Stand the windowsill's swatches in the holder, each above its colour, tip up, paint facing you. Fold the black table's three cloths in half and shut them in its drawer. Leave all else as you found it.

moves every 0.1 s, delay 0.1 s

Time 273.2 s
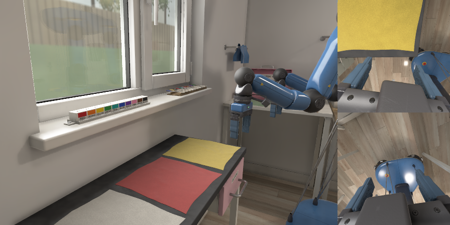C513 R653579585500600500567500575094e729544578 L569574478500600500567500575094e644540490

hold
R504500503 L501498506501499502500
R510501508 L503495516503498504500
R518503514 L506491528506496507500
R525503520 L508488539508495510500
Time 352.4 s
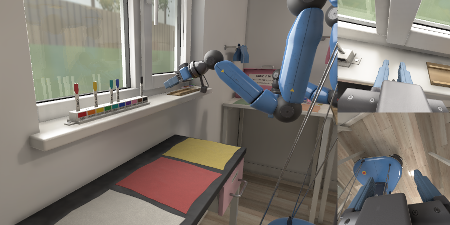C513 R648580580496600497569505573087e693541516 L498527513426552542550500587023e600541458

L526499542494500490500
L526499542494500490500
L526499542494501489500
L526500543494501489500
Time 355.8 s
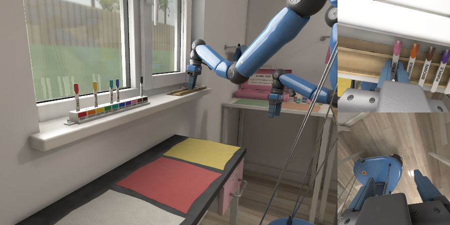C513 R648580580496600497569505573087e693541516 L527540580485598509550500587012e573514511

L500499500500500500497
hold
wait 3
L501493499501500502500
L502485498503500505500
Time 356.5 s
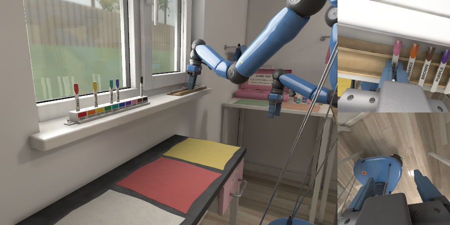C513 R648580580496600497569505573087e693541516 L527540580484598509550500587011e574514511

L503483495504500507500
L503484490504500508500
L503485484506500510500
L504486478507500511500
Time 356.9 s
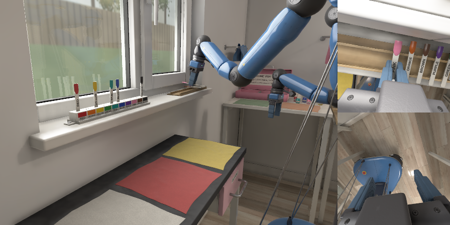C513 R648580580496600497569505573087e693541516 L528532577473595515550500587011e578519507

L504486473508500513500
L502486469508500515500
L494489463507500514500
L485493459506500511500
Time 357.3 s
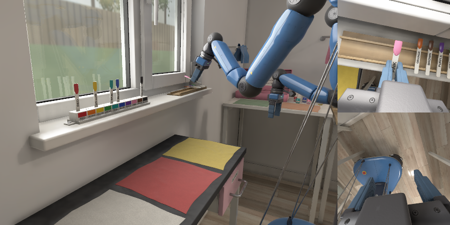C513 R648580580496600497569505573087e693541516 L529526564455585527550500586011e585530493

L478496456505499509500
L475498455505499509500
L474498455505500509500
L475498456505500509500
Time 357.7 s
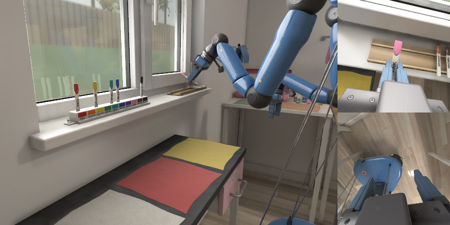C513 R648580580496600497569505573087e693541516 L520525544443575533550500587011e589537477

L476497456505500509500
L476497456505500509500
L476498455505499509500
L475498455505499510500
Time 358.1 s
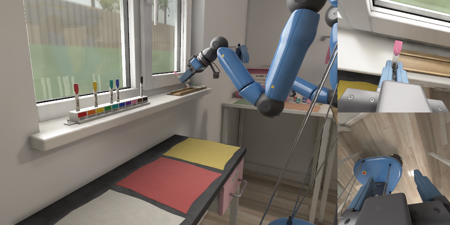C513 R648580580496600497569505573087e693541516 L509524525433564539550500586011e595540463

L475497455505500510500
L476497455505500509500
L476497455505499509500
L476497456505499509500
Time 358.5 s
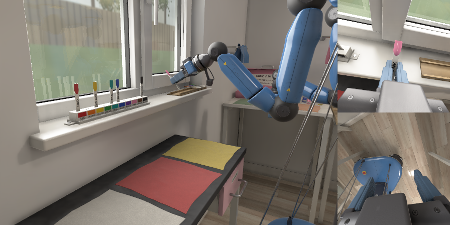C513 R648579580496600497569505573087e693541516 L498522504425550544550500586011e602542456

L475497458506500511500
L474497461507500513500
L473497464508500514500
L473497465509500515500
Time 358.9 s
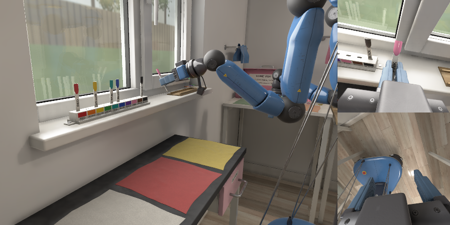C513 R648580580496600497569505573087e693541516 L487521486418532548550500586011e604542454

L473496465509499515500
L474496465509499515500
L476496468508500515500
L478497473507500513500
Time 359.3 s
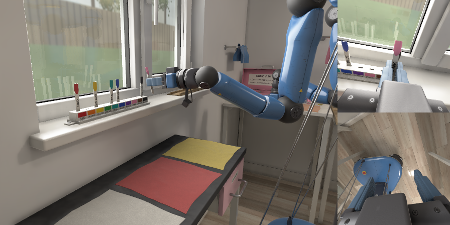C513 R648580580496600497569505573087e693541516 L475520470414506550550500587011e600541453

L480499483506499510500
L481501493505499508500
L482503503503500506500
L483504509502500505500
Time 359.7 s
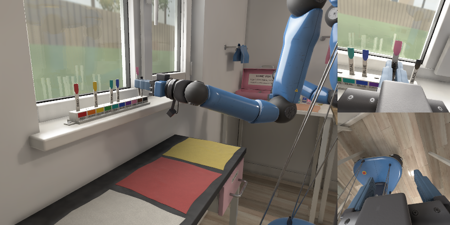C513 R648579579496600497569505573087e693541516 L466520464414488549550500587011e593541451

L486504509502500504500
L490504507502500502500
L494502503501500501500
hold
